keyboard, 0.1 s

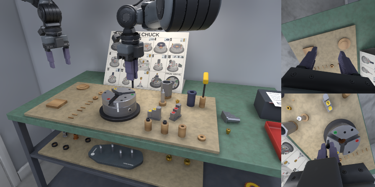R -37 236 651, 0 100 0, -60 0 -80, 12. L -368 222 802, 0 100 0, 69 0 73, 62. Base. Camera 382, -1 43 90, 100 2 0

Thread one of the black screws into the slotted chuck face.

R> a2 w2 q1 x12
